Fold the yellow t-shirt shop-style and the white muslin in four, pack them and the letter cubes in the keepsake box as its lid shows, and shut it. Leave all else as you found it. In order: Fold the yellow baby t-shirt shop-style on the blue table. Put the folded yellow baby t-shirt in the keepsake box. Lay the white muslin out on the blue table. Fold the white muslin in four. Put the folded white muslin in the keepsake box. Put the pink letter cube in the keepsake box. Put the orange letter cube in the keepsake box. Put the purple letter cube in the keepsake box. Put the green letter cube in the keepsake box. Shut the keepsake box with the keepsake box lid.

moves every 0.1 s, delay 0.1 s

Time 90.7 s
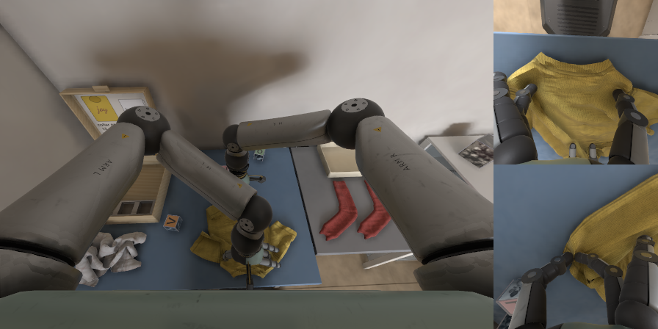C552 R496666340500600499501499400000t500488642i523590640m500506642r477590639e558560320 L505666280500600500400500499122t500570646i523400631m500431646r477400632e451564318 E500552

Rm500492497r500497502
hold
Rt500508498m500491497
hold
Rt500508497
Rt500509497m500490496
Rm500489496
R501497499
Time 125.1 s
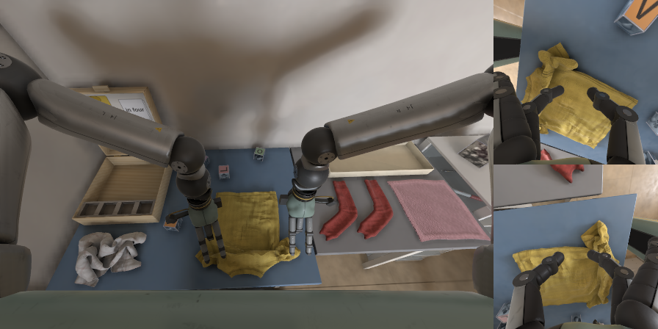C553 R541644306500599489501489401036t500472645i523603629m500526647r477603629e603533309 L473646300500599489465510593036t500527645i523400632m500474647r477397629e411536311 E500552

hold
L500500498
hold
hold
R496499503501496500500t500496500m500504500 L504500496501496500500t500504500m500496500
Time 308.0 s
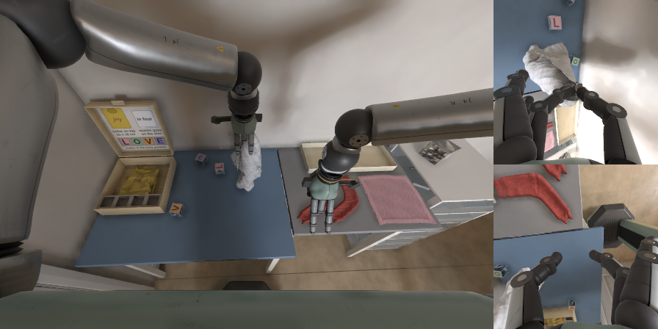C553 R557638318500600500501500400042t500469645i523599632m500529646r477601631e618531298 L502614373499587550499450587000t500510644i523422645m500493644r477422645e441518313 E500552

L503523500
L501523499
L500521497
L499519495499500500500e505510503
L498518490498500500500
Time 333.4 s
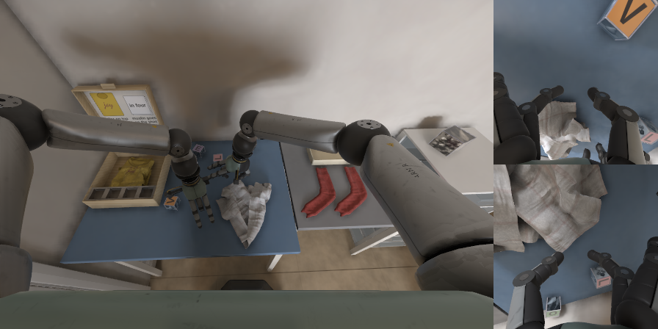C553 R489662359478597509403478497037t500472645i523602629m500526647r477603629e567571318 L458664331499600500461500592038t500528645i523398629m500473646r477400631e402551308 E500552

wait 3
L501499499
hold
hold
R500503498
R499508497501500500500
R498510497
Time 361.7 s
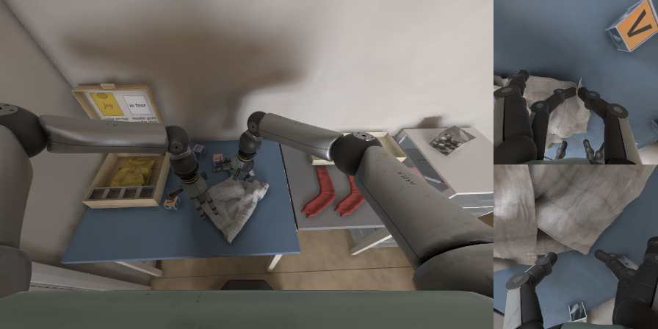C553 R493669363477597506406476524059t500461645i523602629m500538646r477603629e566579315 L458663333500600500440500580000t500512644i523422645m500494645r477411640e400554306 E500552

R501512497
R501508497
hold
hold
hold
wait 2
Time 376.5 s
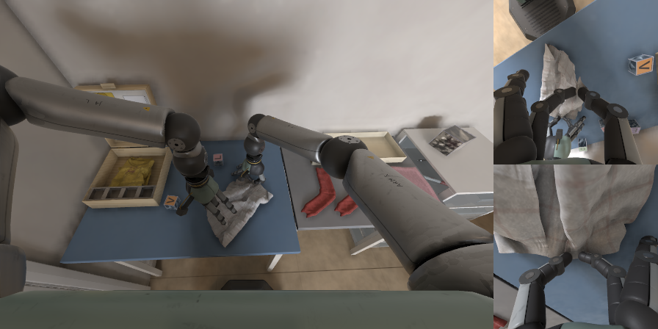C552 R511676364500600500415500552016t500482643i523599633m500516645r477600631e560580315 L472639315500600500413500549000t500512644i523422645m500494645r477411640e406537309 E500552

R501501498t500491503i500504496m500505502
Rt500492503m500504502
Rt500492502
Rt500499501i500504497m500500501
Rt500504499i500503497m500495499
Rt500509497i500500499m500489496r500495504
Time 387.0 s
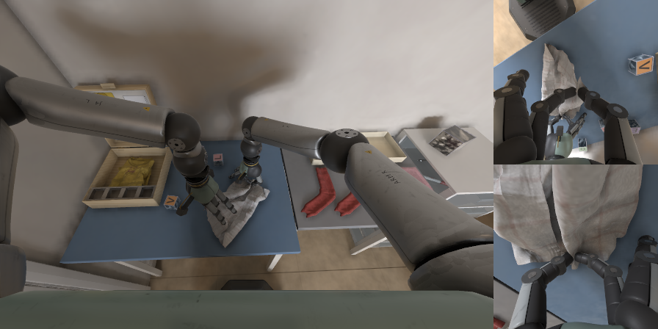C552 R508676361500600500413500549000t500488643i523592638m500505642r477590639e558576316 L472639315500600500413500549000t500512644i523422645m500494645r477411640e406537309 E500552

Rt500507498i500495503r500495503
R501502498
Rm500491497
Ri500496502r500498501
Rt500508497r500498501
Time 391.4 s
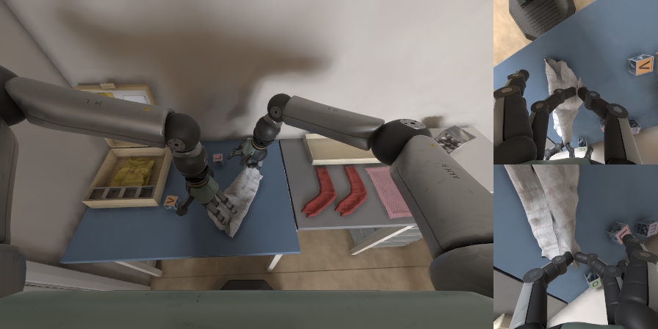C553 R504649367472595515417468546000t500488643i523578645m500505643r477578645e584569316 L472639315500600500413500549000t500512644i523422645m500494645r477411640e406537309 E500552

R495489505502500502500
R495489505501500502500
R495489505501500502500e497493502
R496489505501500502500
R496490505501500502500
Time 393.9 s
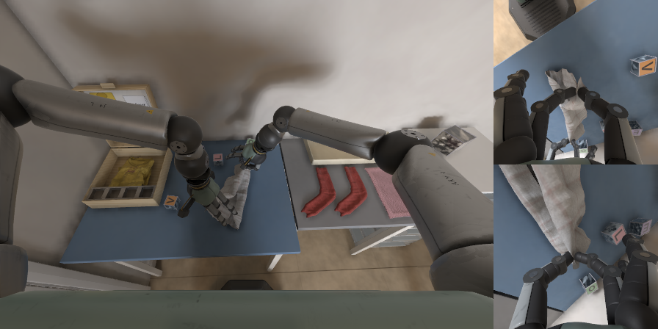C553 R502656369464591520421459544000t500488643i523578645m500505643r477578645e588575313 L473641314500600500413500549000t500512644i523422645m500494645r477411640e407539309 E500552

R511507492499500499500 L503500497
R512507491 L503500497
R512507490499500499500 L504500498
R512507490 L504499498
R512506491500500499500 L503499497
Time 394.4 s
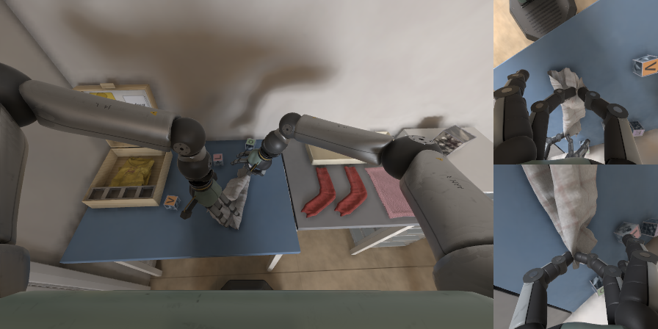C553 R509660365466592519420461545000t500488643i523578645m500505643r477578645e593577311 L475641314500600500413500549000t500512644i523422645m500494645r477411640e408539310 E500552

R512506491500500499500e508499497 L503500497
R512507491 L503501497
R511506492499500499500 L503500498
R510507492499500498500 L503500497
R509507491499500498500 L503501497
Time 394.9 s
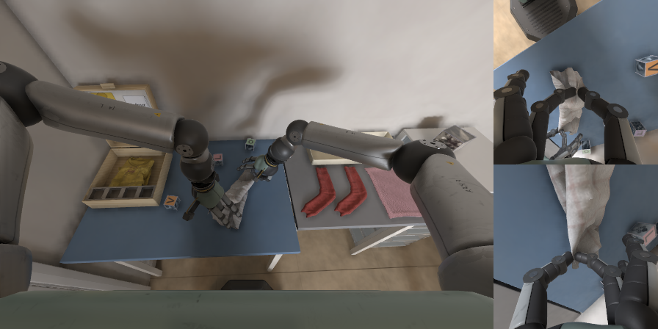C553 R515665361468593518419463546000t500488643i523578645m500505643r477578645e598577309 L476641313500600500413500549000t500512644i523422645m500494645r477411640e410540311 E500552

R510506491499500498500 L503501497
R510506492499500497500 L503501497
R510506492498500497500 L503501497
R509506492498500498500 L503501497
R510506492499500498500t500509497 L503501497
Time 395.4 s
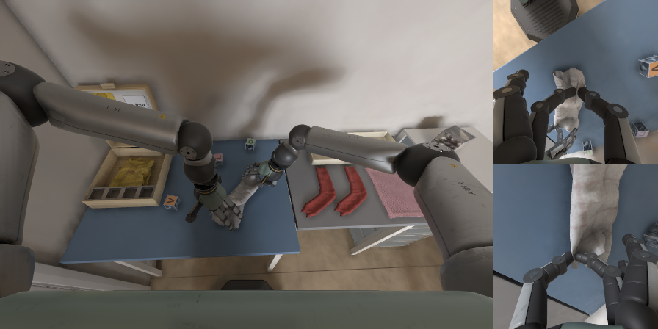C553 R520669357472595516418468547000t500488643i523578645m500505643r477578645e600578307 L478642312500600500413500549000t500512644i523422645m500494645r477411640e412540312 E500552

R510506492499500498500 L503501497
R510505492499500498500 L503501497
R510505491499500497500m500489495 L504502497
R510506491499500497500 L504502497
R509505492499500498500t500509496m500488495 L503501497
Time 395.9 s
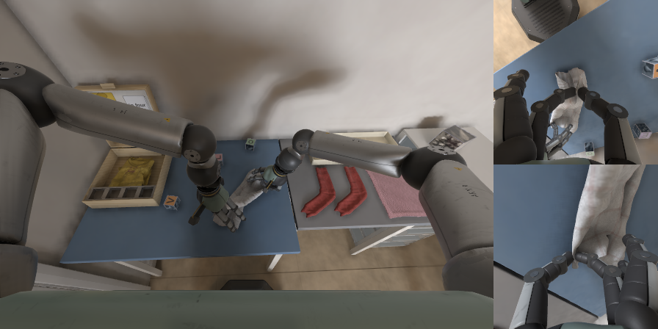C552 R526672353476596514416473547000t500489644i523578645m500506644r477578645e603579306 L480644311500600500413500549000t500512644i523422645m500494645r477411640e414541313 E500552

R506503494499500499500
hold
hold
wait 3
R499498500 L499500499
hold
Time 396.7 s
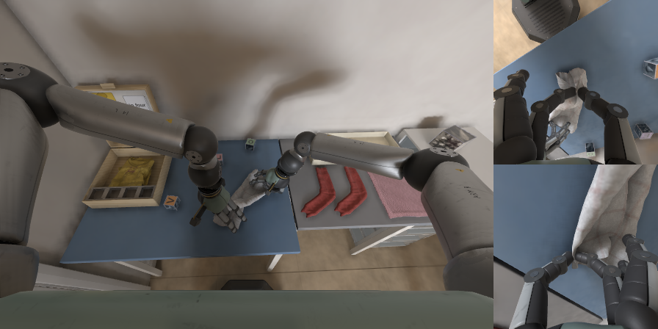C552 R527673351477596513416474547000t500489644i523578645m500506644r477578645e603579305 L480644310500600500413500549000t500512644i523422645m500494645r477411640e414542313 E500552

hold
hold
R499498499498500497500t500508497i500502499m500491496r500502499
R499496499497500495500t500504499i500512494m500497499r500512494
R499494499498500495500t500495501i500518490m500508502r500518489
R500493499499500497500t500497501i500515491r500517489
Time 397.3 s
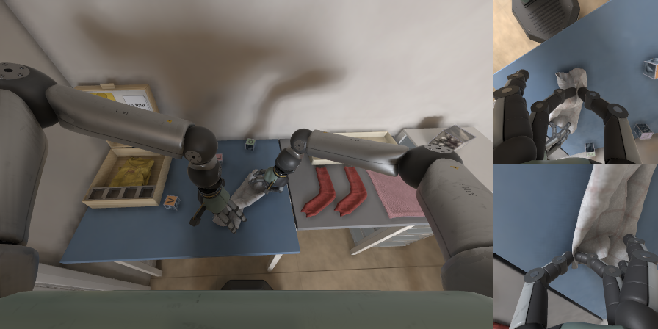C553 R527672351482598510415479548000t500489644i523584642m500506644r477585642e599578308 L480644310500600500413500549000t500512644i523422645m500494645r477411640e414542313 E500552

R499491500499500498500t500492501i500513491m500512502r500512491
R499489500t500497500i500509492m500504501r500510492
R500487500499500498500t500495500i500507494m500505501r500506495 L500499499
R499487501t500498500m500501500
R498487501499500498500t500495500m500505500
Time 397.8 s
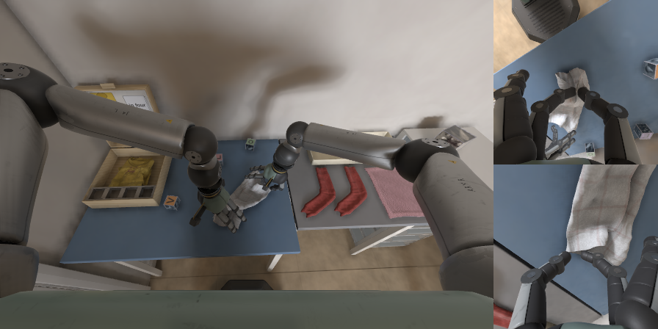C552 R527667352485599509414483548016t500483645i523601630m500516646r477602630e598575310 L480644310500600500413500549000t500512644i523422645m500494645r477411640e414542313 E500552

R498488500t500498500i500501499m500502500
R499489501499500498500t500495500m500504500
R499490501t500498500m500501500
R498491502500499499500t500495500m500505500
R498493502500498499500t500498500m500502500
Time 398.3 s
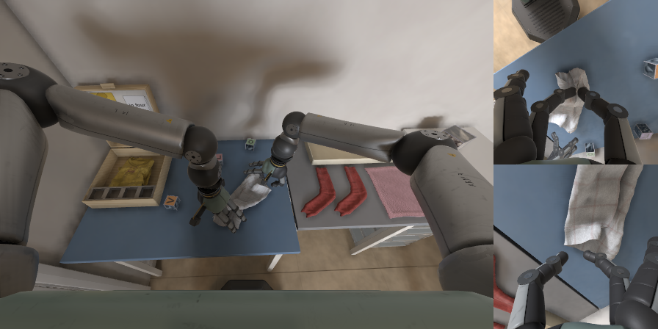C553 R526661353488599507414486549024t500478645i523602629m500520646r477602629e595572311 L480644310500600500413500549000t500512644i523422645m500494645r477411640e414542313 E500552

R497493502500497499500t500495500m500505500e493492505
R496493502500497499500t500498500m500501500
R496493503500498499500t500495500m500504500
R496493504500498499500t500498500m500502500e491491505
R495493505500497499500t500496500m500505500
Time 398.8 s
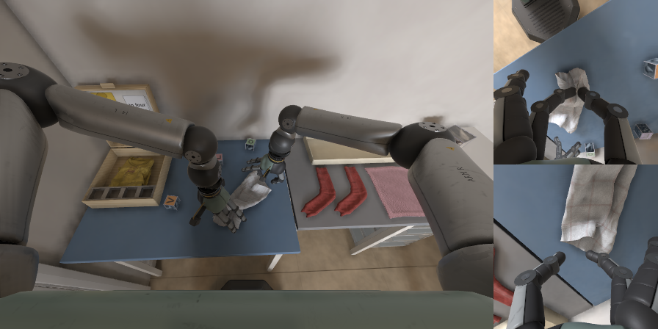C553 R524657355489599506411488544035t500473645i523602629m500525647r477602629e592567314 L480644310500600500413500549000t500512644i523422645m500494645r477411640e414542313 E500552

R495494505500497499500t500499500m500502500
R494495505500498500500t500496500m500504500
R493495505500498500500t500498500m500501500e489492505
R494494506500497499500t500495500m500504500
R493494507500497499500t500498500m500501500
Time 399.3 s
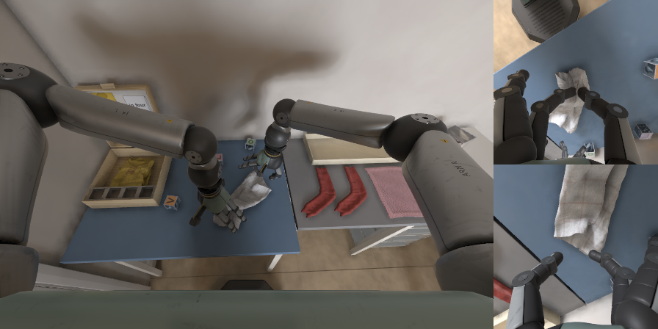C553 R521655358490599506409489540041t500470645i523602629m500529647r477602629e586563316 L480644310500600500413500549000t500512644i523422645m500494645r477411640e414542313 E500552

R492496507500498499500t500496500m500504500
R492496507500498499500t500499500m500501500
R492496507500497499500t500496500m500505500
R492496508500497499500t500499500m500501500
R492497508500498499500t500496500m500504500
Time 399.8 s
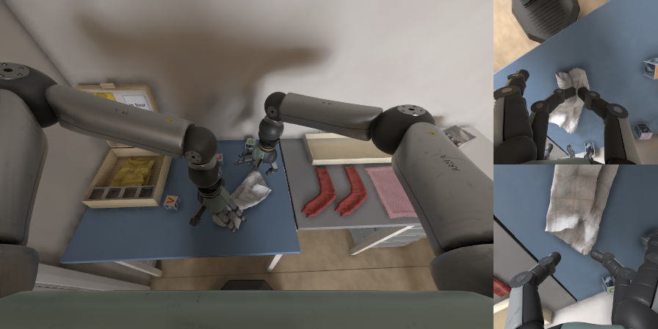C553 R517653363492600505407491535049t500466645i523602629m500533647r477602629e579562318 L480644310500600500413500549000t500512644i523422645m500494645r477411640e414542313 E500552

R492497508500498499500
R495498504
hold
hold
R501499499
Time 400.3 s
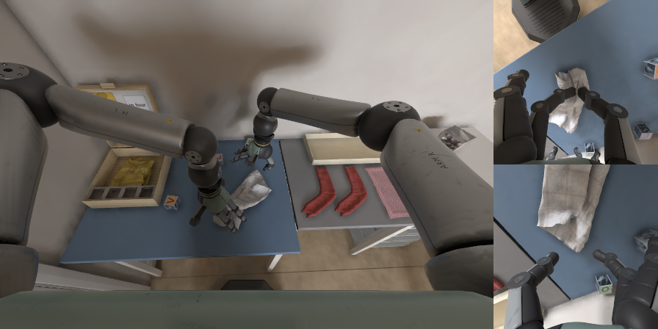C553 R514652366493600504406492533054t500463645i523602629m500535647r477602629e575561319 L480644310500600500413500549000t500512644i523422645m500494645r477411640e414542313 E500552

R502499499500499501500 L501498500
R507498498501494501500 L502491503500500498500
R513496498501490501500 L503483507500500497500
R515494498501488502500 L503480509500500496500
R515494497502488502500 L504480509500500496500
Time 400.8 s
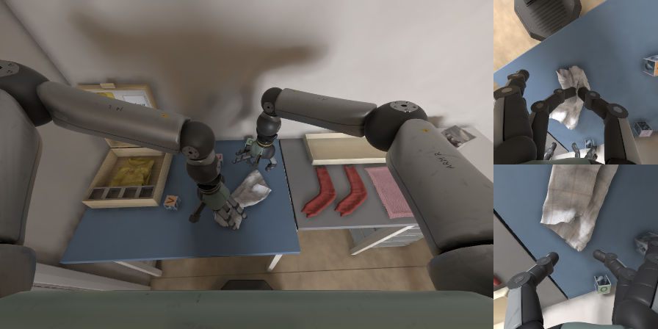C553 R519651365490599504403489521054t500463645i523602629m500535647r477602629e581560318 L481638313504600500413504549000t500512644i523422645m500494645r477411640e411539311 E500552

R514495497502488502500 L504480509500500496500
R514495497501487502500 L504479510500500496500e491488494
R513496497501488502500 L504480509500500496500e491488494
R513496497502488502500 L503480509500500496500
R512495497502488502500 L503480509500500496500
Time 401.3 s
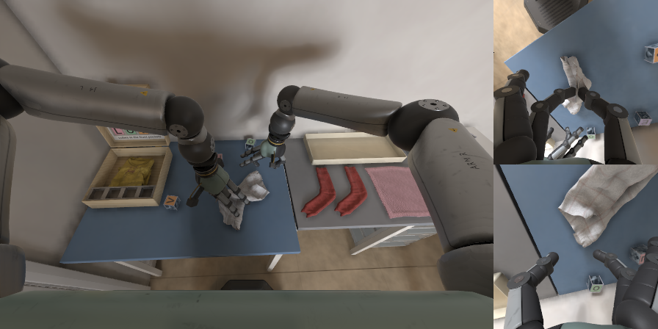C553 R525649365486599505401486499054t500463645i523602629m500535647r477602629e591558316 L483628318511599500413510549000t500512644i523422645m500494645r477411640e406533308 E500552

R510495497501488502500 L504480509500500496500t500491496
R510496497501488502500e510494496 L504480509501500496500
R509497497502489502500t500499500 L504481509501500495500
R509497497503489503500 L504481510501500495500
R508497497503490504500m500501500 L504481510501500495500
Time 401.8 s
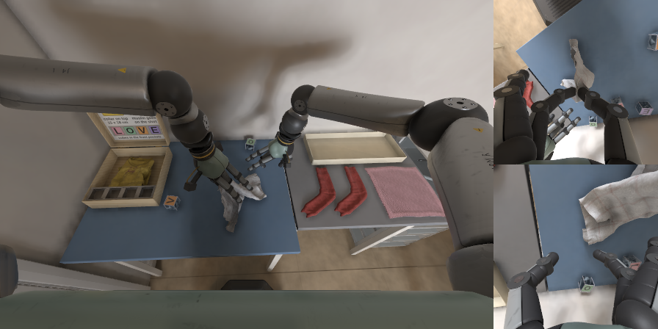C553 R530647364481598505404482477055t500463645i523602629m500535647r477602629e598556313 L485618324519598501415516549000t500512644i523422645m500494645r477411640e401530305 E500552

R509497497503490504500 L504480510502500494500
R508497496503490504500t500499500 L504480510502500495500
R507497496503490504500 L504481510501499495500
R507497497503490504500t500499500m500501500 L504481510501499495500
R507497497502490504500 L504481510502500494500
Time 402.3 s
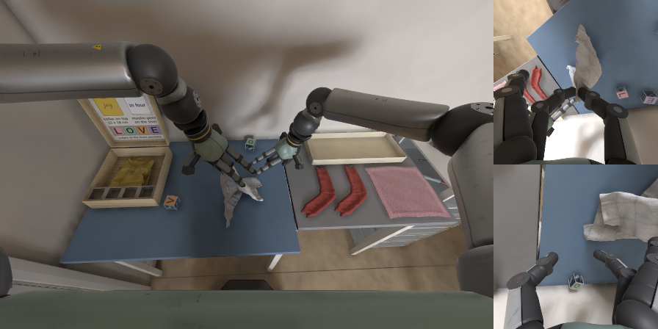C553 R535646363473596506412478457056t500462645i523602629m500536647r477602629e607556309 L487607330529596503416524549000t500512644i523422645m500494645r477411640e397528302 E500552

R506497496502490504500t500499500m500501500 L504480509502500494500e496495495
R506497496503490504500 L504480509501500495500
R506498496503490504500t500499500m500501500 L504480510502500495500
R506498496503490504500t500499500 L504481509502500495500
R505497496503490504500m500501500 L504481508502500495500
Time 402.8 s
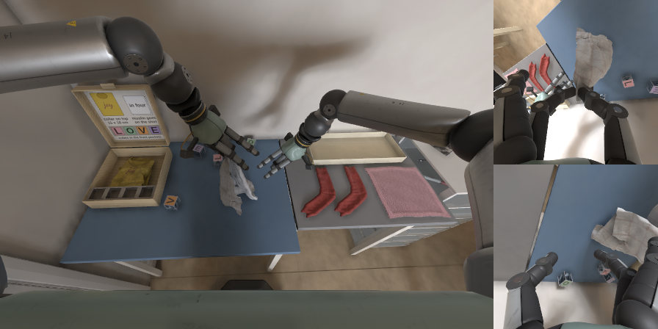C553 R538645361464593505425474439058t500462645i523602629m500537646r477602629e612556305 L490596337539592507419531550000t500512644i523422645m500494645r477411640e395526299 E500552

R504497496503490505500t500499500 L503480508501500494500
R504498496503490505500 L503479507501500494500
R503498495504489505500 L503479507502499494500
R503497495506489506500 L503479506502499494500
R503497495507489507500 L502479506501500494500
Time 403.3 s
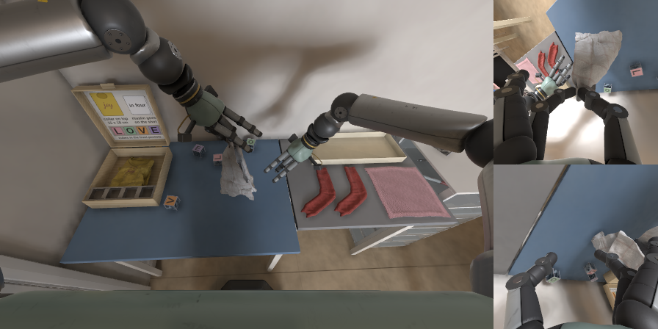C553 R540644359455589503440473425059t500461645i523602629m500537646r477602629e618556301 L492586341548587509422537551000t500512644i523422645m500494645r477411640e392525296 E500552

R504497495507489508500 L502479505501500493500e496498495
R503498494507488508500 L503479505501500493500
R503498494507489507500e508499493 L502479505501500493500
R503498494507489508500e508500492 L502478505502500493500
R502497494507489508500 L502479505502500494500
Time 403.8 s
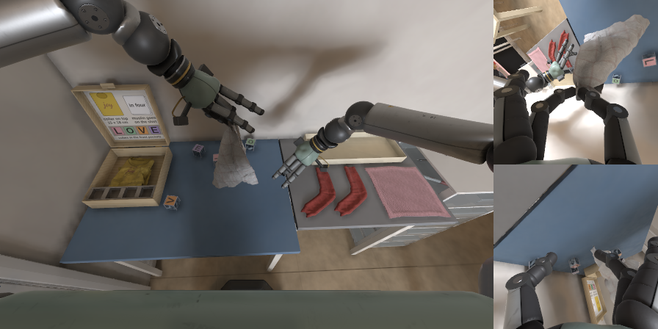C552 R541643357443582504462477411059t500461645i523602629m500537646r477602629e624557295 L493574345559580511428546552000t500512644i523422645m500494645r477411640e389525293 E500552

R502498494507488507500 L502478504501500494500
R502498494507488508500 L502477504501500493500
R502498494507489508500 L501478503501500493500
R501498494507490507500 L501480503501500494500
R500498495504493504500 L501487501501500496500
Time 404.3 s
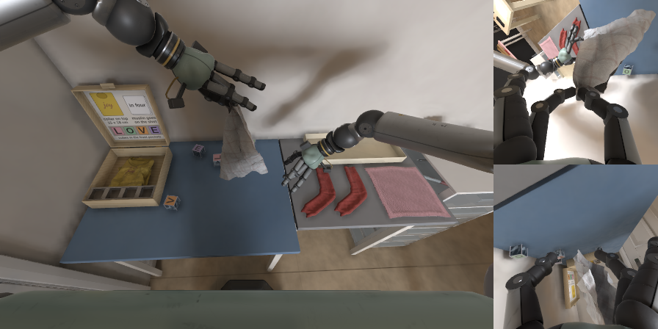C552 R542642354430572500487487402059t500461645i523602629m500537646r477602629e627559292 L495561348568572513434553553000t500512644i523422645m500494645r477411640e387525292 E500552

R500499497
hold
hold
hold
hold
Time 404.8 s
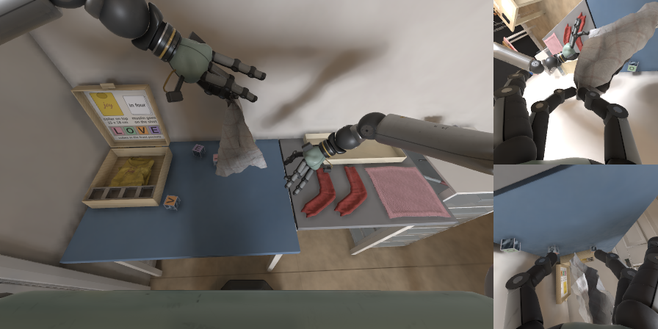C553 R543642354429571499489488401059t500461645i523602629m500537646r477602629e627559291 L495560348569571513435554553000t500512644i523422645m500494645r477411640e386525291 E500552

hold
hold
hold
hold
hold
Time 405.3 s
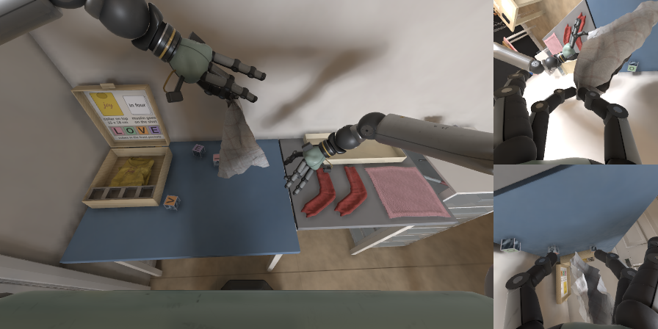C552 R542642354429571499489488401059t500461645i523602629m500537646r477602629e627559292 L495560348569571513435554553000t500512644i523422645m500494645r477411640e386525291 E500552

hold
hold
hold
hold
hold
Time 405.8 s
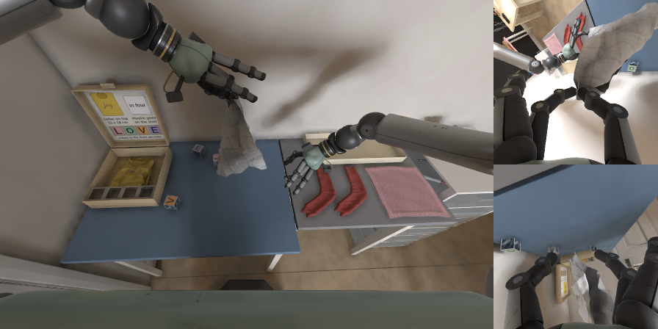C552 R542642354429571499489488401059t500461645i523602629m500537646r477602629e627559292 L495560348569571513435554553000t500512644i523422645m500494645r477411640e386525292 E500552

hold
hold
hold
hold
hold
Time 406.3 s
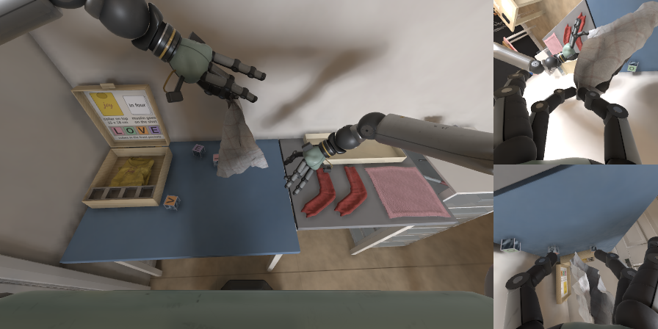C552 R542642354429571499489488401059t500461645i523602629m500537646r477602629e627559292 L495560348569571513435554553000t500512644i523422645m500494645r477411640e386525292 E500552

hold
hold
hold
hold
hold
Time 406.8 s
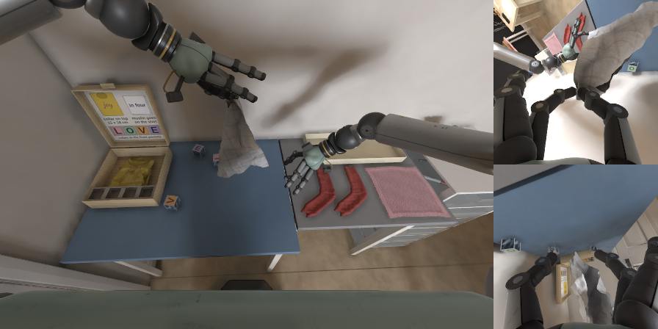C552 R542642354429571499489488401059t500461645i523602629m500537646r477602629e627559292 L495560348569571513435554553000t500512644i523422645m500494645r477411640e386525291 E500552

hold
hold
hold
hold
hold
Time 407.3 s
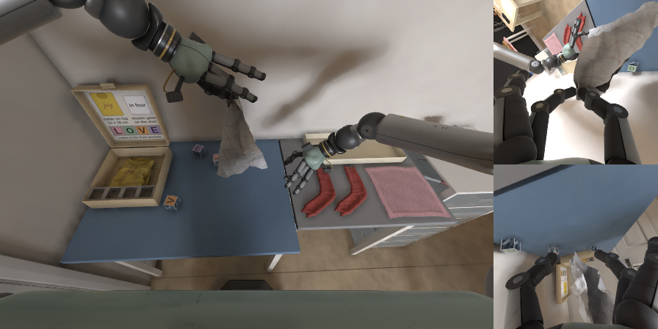C552 R542642354429571499489488401059t500461645i523602629m500537646r477602629e627559292 L495560348569571513435554553000t500512644i523422645m500494645r477411640e386525291 E500552

hold
hold
hold
hold
hold
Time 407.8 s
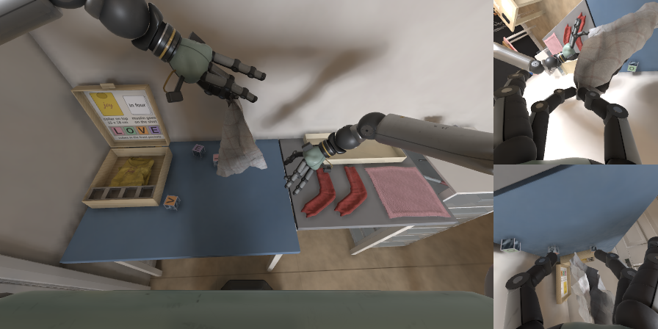C552 R542642354429571499489488401059t500461645i523602629m500537646r477602629e627559292 L495560348569571513435554553000t500512644i523422645m500494645r477411640e386525292 E500552

hold
R499493494501499501500
R499486490503498502500t500501500
R499483489504497502500
R499484489503497502500m500499500
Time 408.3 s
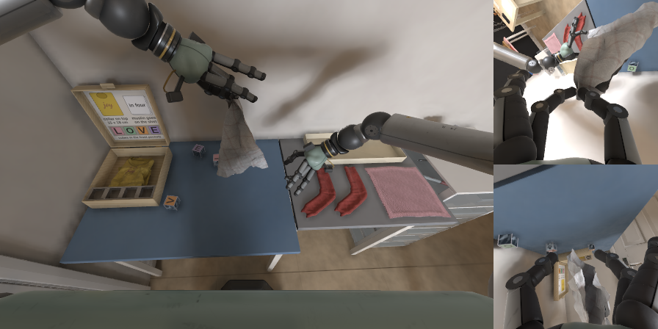C552 R542637351428569499492491401058t500461645i523602629m500537646r477602629e630557288 L495560348569571513435554553000t500512644i523422645m500494645r477411640e386525291 E500552

R498484489503497502500
R498484489503497502500t500501500
R497485490503497501500t500504500i500499501m500495500r500499501
R497485491503497501500t500501500i500501500m500499500r500501500
R496484490502498502500
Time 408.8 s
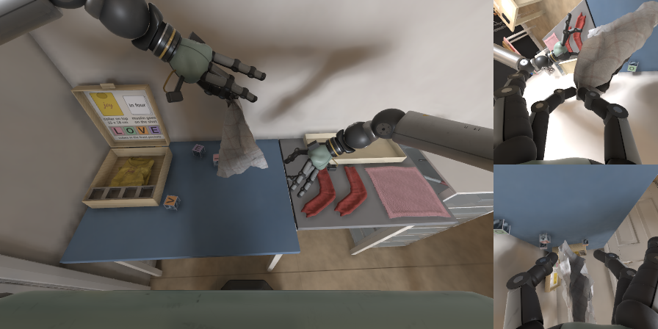C552 R541629346426567499498497400054t500463645i523603629m500535647r477602629e634555284 L495560348569571513435554553000t500512644i523422645m500494645r477411640e386525292 E500552

R495485490501499502500m500501500
R494485491501499501500
R492485492501499501500
R491485492501499501500 L499499499
R490485492501499502500t500501500i500501499m500499500
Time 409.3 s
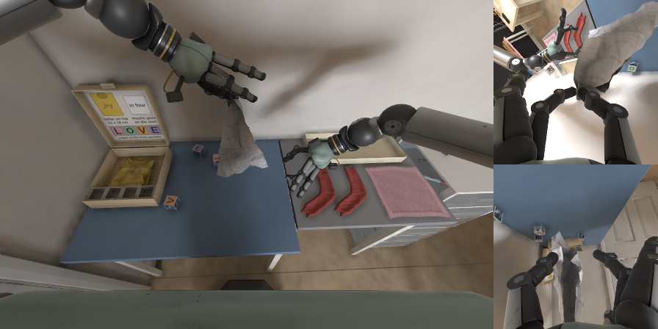C552 R537620341424565499500499400055t500463645i523601630m500535647r477602630e636553281 L495560348569571513435554553000t500512644i523422645m500494645r477411640e386525292 E500552

R489486492501499502500i500502498
R489487493501499501500
R492491495
hold
hold
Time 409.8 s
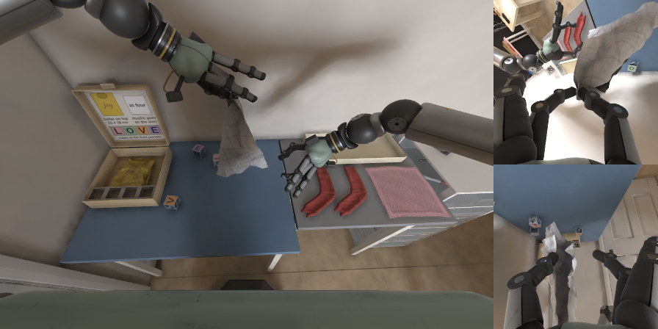C552 R534616339423564499501500400054t500463645i523601630m500535647r477602630e637553280 L495560348569571513435554553000t500512644i523422645m500494645r477411640e387525292 E500552

hold
R495499499t500502500i500501499m500497500r500501499
R489498499t500506499i500499501m500492499r500499501e495496509
R486497498t500501500i500502498m500499500r500501499e494498509
R487497499t500504499i500501499m500494499r500500499e494501508
R487498499t500501500i500502498m500501500r500501498e494502509
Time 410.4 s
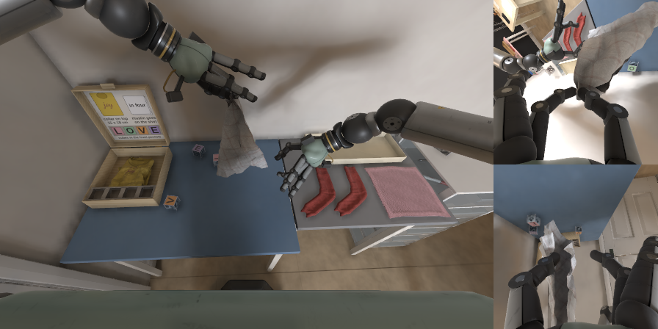C552 R529615339423564499501500400047t500466645i523601631m500531646r477601631e635552283 L495560348569571513435554553000t500512644i523422645m500494645r477411640e387525292 E500552

R487498498i500502498m500500501e494500509
R488498498t500501501i500503497m500501501r500502498
R488497499m500499500r500504496
R487498499t500501500i500502498m500497499r500504496
R487498498t500505499i500501499m500491498r500503498
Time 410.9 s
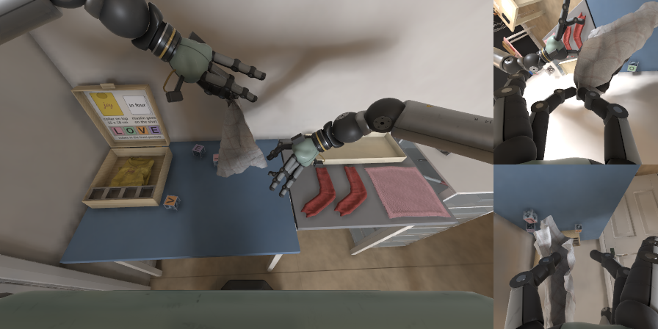C552 R522614339423564499501499400044t500468645i523600632m500529646r477598633e632552287 L495560348569571513435554553000t500512644i523422645m500494645r477411640e386525292 E500552

R487498498t500501500i500503497m500500501r500505496
R488497499501500500500t500505499i500503498m500495499r500503497
R492498499t500501500i500504496m500503501r500503497
hold
Ri500502498r500503498
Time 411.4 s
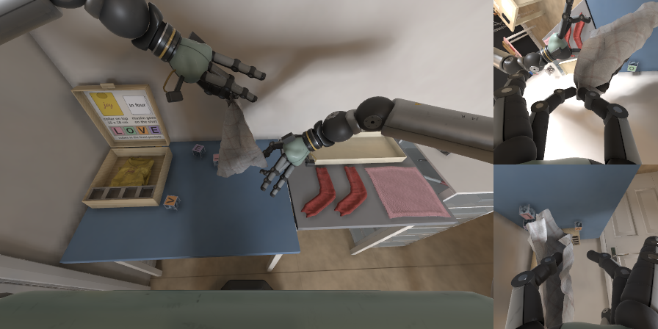C552 R517614338423564499501500400037t500471644i523601630m500526646r477600632e630553290 L495560348569571513435554553000t500512644i523422645m500494645r477411640e387525292 E500552

hold
Rr500503497
hold
Rt500503500m500496500r500501499
Rt500504500m500495500
